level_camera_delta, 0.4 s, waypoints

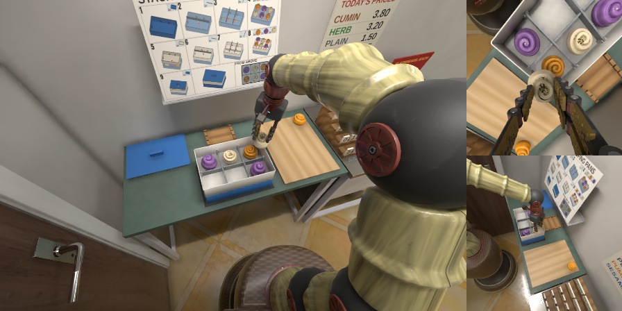R 112 580 499, -6 100 4, -89 -7 46, 37. Base. Camera 771, 0 82 57, 100 0 0

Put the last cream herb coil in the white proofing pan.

R402504383499499501498 B500500500
